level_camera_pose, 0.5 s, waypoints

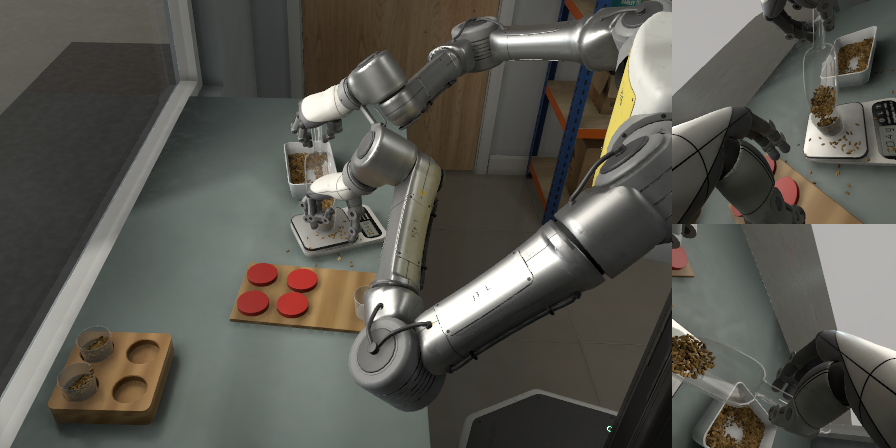R -39 680 1182, -6 84 54, -100 -1 -10, 15, tips 16 35 134, 26 66 135, 7 66 135, -11 47 60. L -2 740 954, 0 100 0, 82 0 -57, 65, tips 12 -10 134, 26 -92 136, 7 -91 136, -11 -43 71. Base. Camera 863, 0 61 79, 100 0 0
R490670545494584554400499490015t500500500i500500500m500500500r500500500 L500685489500600500582500443065t500500500i500500500m500500500r500500500 B500500500

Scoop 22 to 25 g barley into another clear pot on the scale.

R490675551496594534400499490000t498524491i498488496m499490495r500499500 L500685489500600500582500443066t500501500
